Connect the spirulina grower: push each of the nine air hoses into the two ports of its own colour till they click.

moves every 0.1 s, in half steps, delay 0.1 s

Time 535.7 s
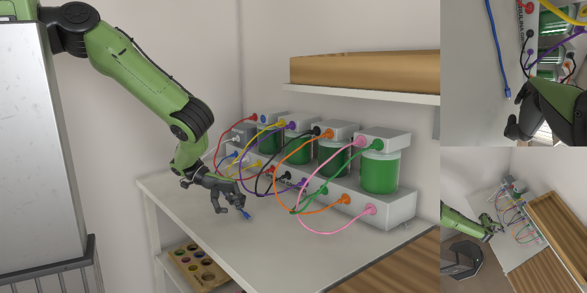C517 R496623473528564428593499536014t518527606i517568608m506544574r490540566e473544443

hold
hold
hold
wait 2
R516508516
R532514533
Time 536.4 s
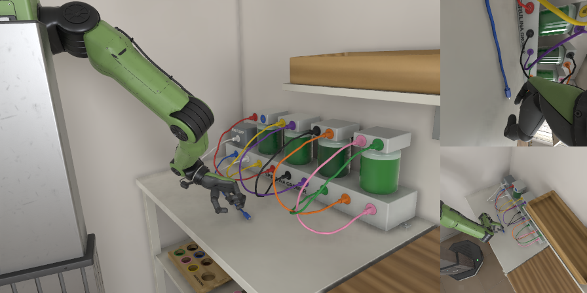C517 R496623473528564428593499536014t518527606i517568608m506544574r490540566e473544443

R539514540500500500500
R538514534
R529520522502500501500
R518522509502502504500
R512516488502500501500
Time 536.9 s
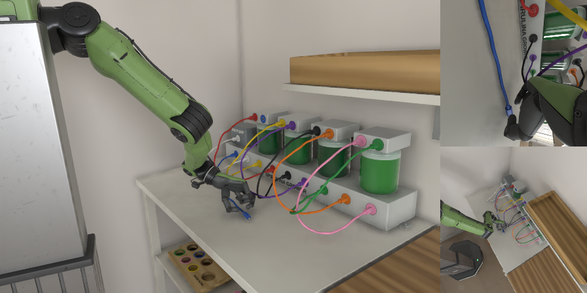C517 R505627481528563428593499536014t518527606i517568608m506544574r490540566e472547451

R512506477
R508506479
R502512492501502503500t500504500i500496500
R498512499t500505500i501495500
hold
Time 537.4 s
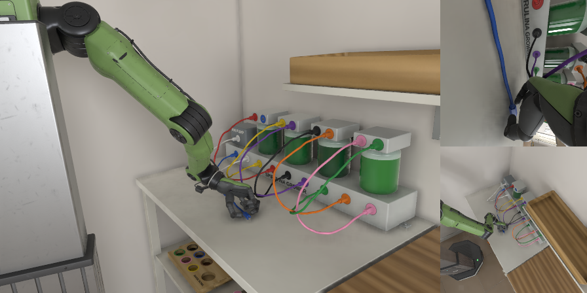C517 R507631478527564428594500535013t518527606i517567608m506544574r490540566e471547450

Ri501495500
R500502500i501495500
Rt501502500
Rt500502500i500495500
Rt500503500i500495500
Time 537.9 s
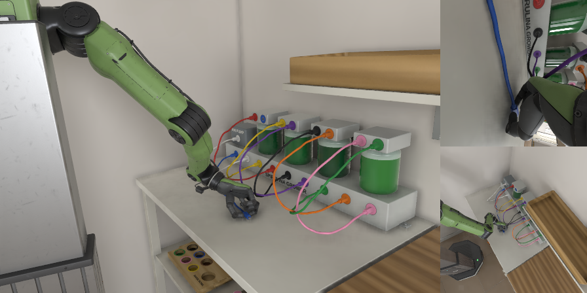C517 R507631478527564428594500535006t517532606i518562608m506544574r490540566e471548450

Rt500502500i500497500
Rt501504497i501494496m500500499r500500499
Rt502511494i503488493m500500497r500500497
Rt502515491i503483490
Ri503484491m500500497r500500497
Rt502516492i502483491m500500497r500500497
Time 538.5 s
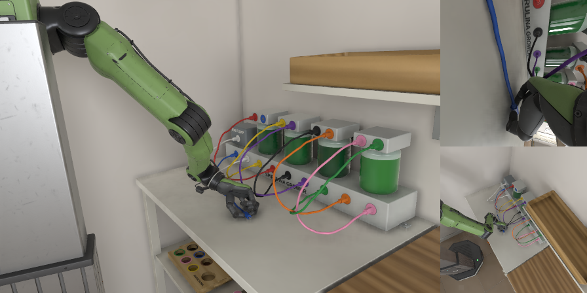C517 R508631478527564428594500535003t518534605i520561607m506544571r490540564e471548450

Ri501483490m500500497
R500502500m500500497r500500497
R498500499t503516491i504483491m500500497
Rm500500497r500501497
hold
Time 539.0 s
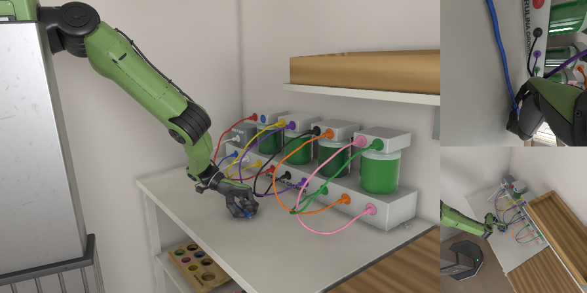C517 R507631478527565429594500535002t518535606i519560607m506544567r490540560e471548450

Rm500500497r500501498
R501500498500500500500
Ri504483490m500501498r500501498
hold
hold
R497494505t503519487i504481487r500501500
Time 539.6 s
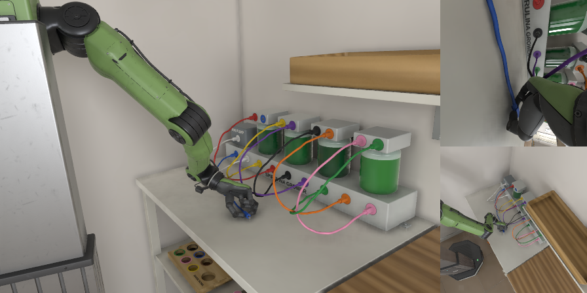C517 R507631478527564428594500535002t517535606i518559608m506545562r490542556e471548450

R489488510t504524484i506478484
R475476515500498500500t503523485i505479485
R458468519500494500500t502519488i504482488m500501499r500501499
R445458530502490504500t501514491i503486492m500501498r500501498
R440450541503484507500t500513492i502488493m500500499r500501499
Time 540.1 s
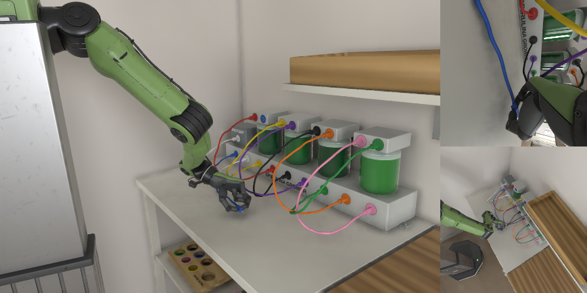C517 R501625482529565430593500538003t519535607i518559608m506546562r490544555e472547449

R443444552505480508500t501515490i503485491
R451442559505476508500t501518488i504483489m500499501r500500501
R454440561505474508500t502520486i505481487
R455436559503470507500t502522484i504479485m500500501r500499501
R455436548500466507500t502525482i505477483
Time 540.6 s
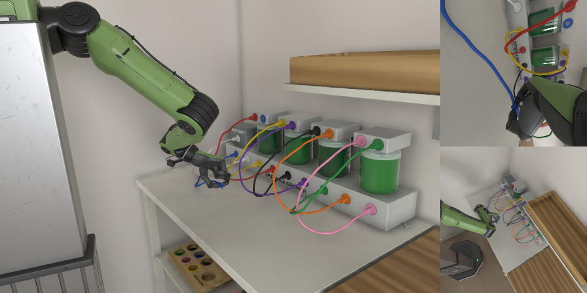C517 R487610497538570440582504557002t518535607i518559608m506545562r490544555e476542451

R457444533496464507500
R462464512490464508500t502523483i504478484
R466484503487464511500t502519487i504481488m500500499r500501499
R458494508489460514500t501515491i503485491m500501498r500501498
R445498521493454519500t500511493i502488493m500501499r500501499
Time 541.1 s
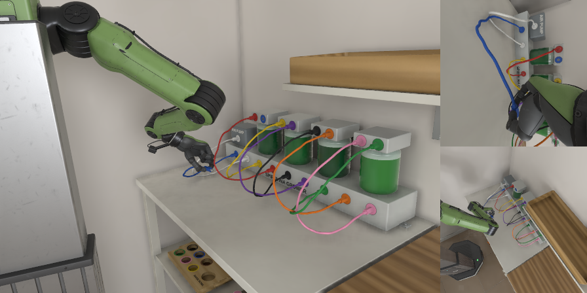C517 R477600503551570450558515580002t518535607i518559608m506545562r490544555e481536453

R440498530498452522500
R441498537501452522500t501513492i503487492m500499501r500500501
R446498547507454520500t501515491i503485491
R452498557510454518500t502518489i503483489m500499501r500499501
R457498568513452517500t503520487i502481486
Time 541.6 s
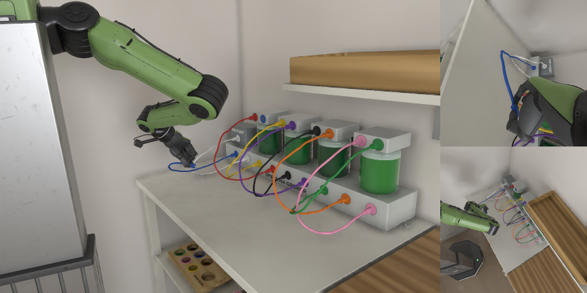C517 R463599514554580475515520597002t517535606i520559608m506545562r490544555e483532452

R461496572516452516500t503522485i503479484
R464492572517454515500t503524483i505477483
R468488569515456514500
R475488557513464510500
R480488542509472508500i505477482
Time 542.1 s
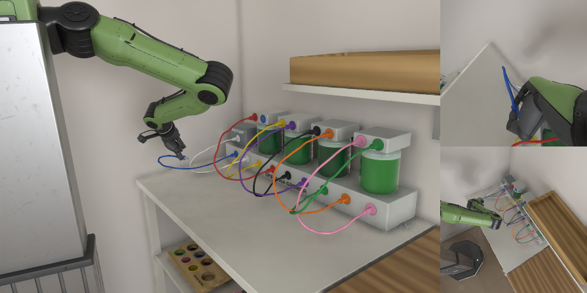C517 R453598534547588507472507596002t518535606i518559608m506545562r490543556e488525460

R488492523506484506500t503523484i505478484
Rt502519487i504482487m500501499r500501499
R499500502t502515491i503485491r500501498
Rt501511493i502489493r500501499
R497498501
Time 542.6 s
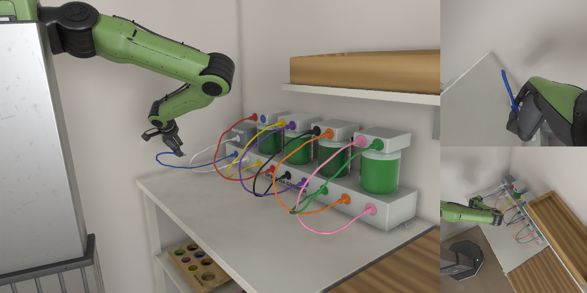C517 R451596538543589514463503593002t518535607i518559608m506546561r490544555e490520464

R497490501m500500501r500500501e498496496
R500474500e498478496
R500460500e499462497
R498456499e499460497
R498464499e498468499
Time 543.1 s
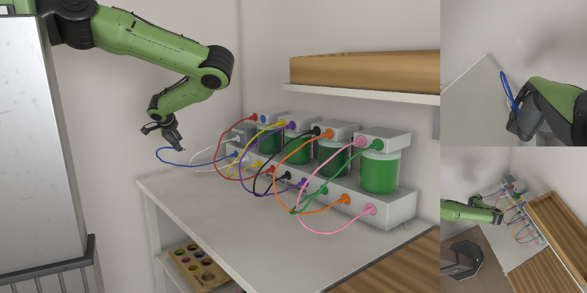C517 R451590538544589515463503593003t518534606i518559608m506546562r490544555e489515464

R500480500e500482500
Re502494501
hold
hold
hold
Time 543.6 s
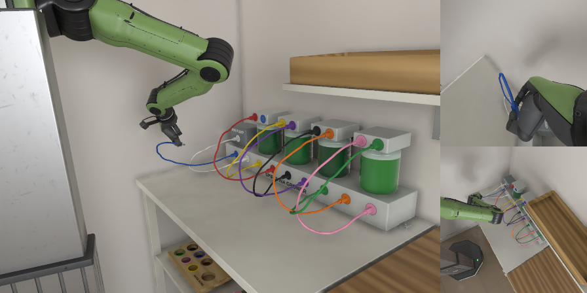C517 R451587538543589514463503593003t518534606i518559608m506546562r490544555e489511463

hold
B503500494
B510500480
R500500500 B519499461
B526499446
R501502503 B530498437
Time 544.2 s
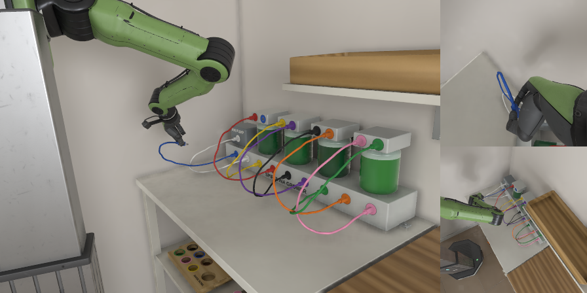C517 R456586537544589512468503595003t518534606i518559608m506546562r490544555e490511461

B532498434
B531498436
B526499447
B519499461
B511500478
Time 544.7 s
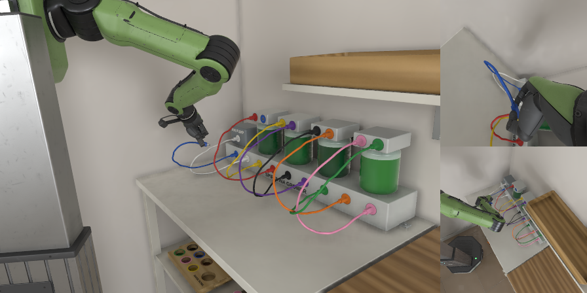C517 R476587532546589501490503599003t518534606i518559608m506546562r490544555e492510450

R499498498
R496498499
hold
hold
hold
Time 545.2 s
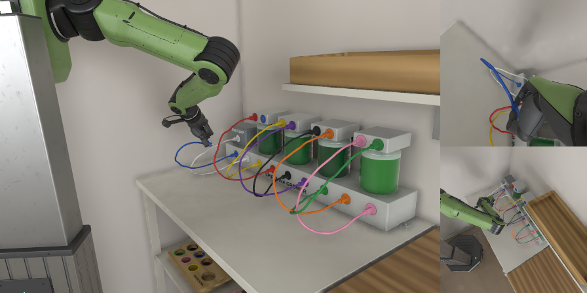C517 R479587531546589500494503600003t518534606i518559608m506546562r490544555e491511447

hold
hold
hold
hold
hold
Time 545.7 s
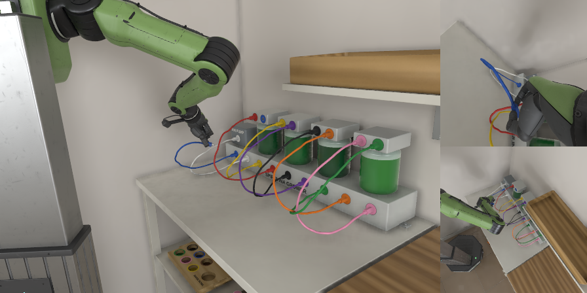C517 R479587531546589500494503600003t518534606i518559608m506546562r490544555e491511448

hold
R501498515502492500500
R502496529506484499500
R503492550510474500500
R506488565516464501500
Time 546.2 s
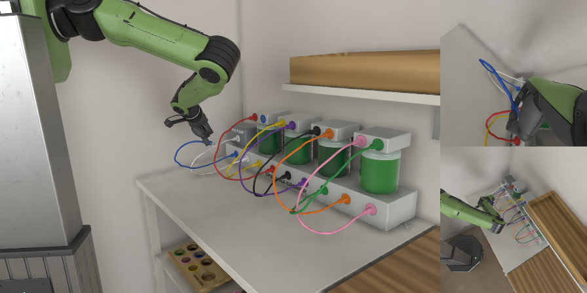C517 R479586535546589506486500599003t518534606i518559608m506546562r490544555e491511448

R508482577520456502500t501513493i503487492r500499500
R511476582526454504500t501515491i503485490
R515470581529456506500t501518490i503483489
R521466572531458509500t503520488i502481487
R529460564533460509500t504522486i503479484
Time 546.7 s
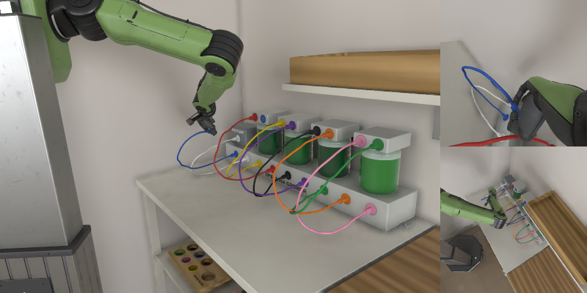C517 R482580556534585541450479584002t516535606i520559608m506546562r490543555e494507455

R538454551535462510500t505524484i504477482
R550456535533468509500i505477482
R562460516527474506500
R574474498520484500500
R581490485511494494500
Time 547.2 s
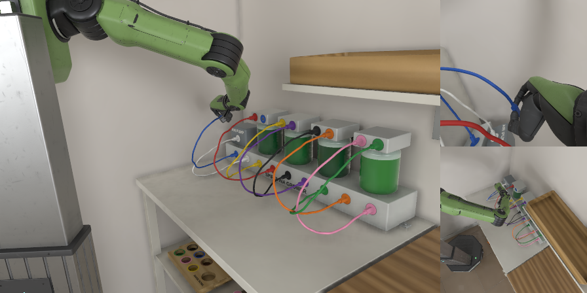C517 R495568567512571569431456558002t515535606i519559608m506546562r490543555e494508459

R583510477502506490500
R581522475495514487500t506522485i505478483
R574532481489524483500t505518489i504481487m500500499r500501499
R563534491486532481500t505514492i503485490
R546524504488532481500t503512493i502487492
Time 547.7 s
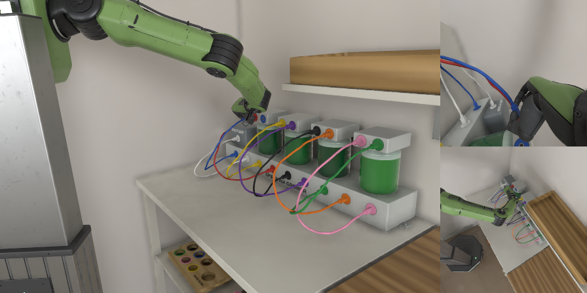C517 R516573562528570565434465566003t517535606i518559608m506546562r490544555e494508460

R534510512491528484500t502515491i503485490
R524500513496522489500t502518489i504483488m500500501r500500501
R518496512498514491500t502514492i503487491
R508494508499508496500t502511494i502489493
R503498503
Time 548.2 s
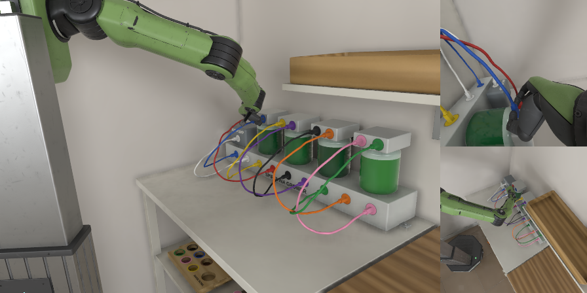C517 R525575564548569554445476580003t518534606i518559608m506546562r490544555e494510461

hold
hold
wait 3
R498498502
hold
R498500500
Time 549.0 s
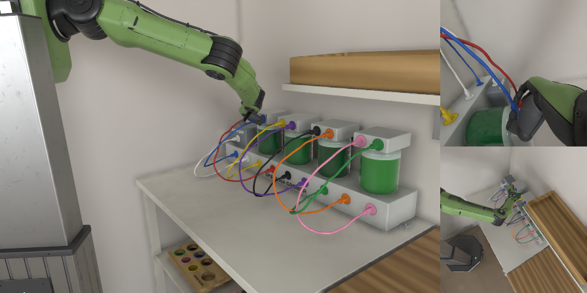C517 R525574564548569553446476581003t518534606i520559608m506546562r490544555e494510461

hold
hold
R507500506503508503500
R512500509505514507500
R510500508507510508500
R507498506507504506500
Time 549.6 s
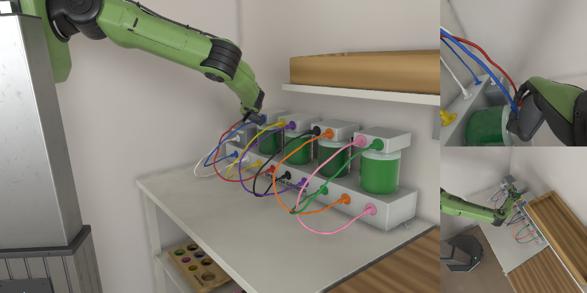C517 R526575565549570552450474583003t518534606i520559608m506546562r490544555e493511461

R505500503505500503500
R507500504505500503500
R507500504507500504500
R507498506507500504500
Rt502513493i501487492r500499500
